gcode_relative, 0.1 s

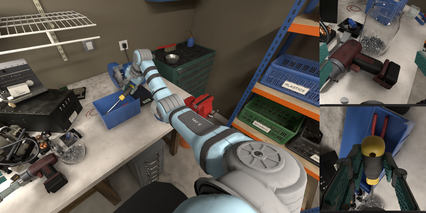R 633 -297 213, 48 14 -87, -80 -33 -50, 31. L 535 247 133, 43 -85 -29, -81 -51 30, 120. Camera 84 -53 629, 56 -46 -69, -64 -77 0

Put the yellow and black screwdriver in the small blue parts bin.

T1 G91 G1 X15.9 Y4.4 Z9.9 A-3.2 B-4.2 C3.2 S17.4
